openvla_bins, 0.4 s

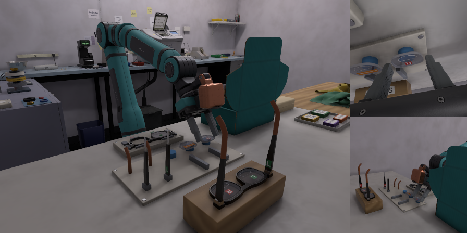R 95 55 674, 35 92 -20, 81 -19 55, 56. Camera 304, 0 -95 -32

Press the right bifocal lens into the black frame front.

127 128 128 128 128 128 109
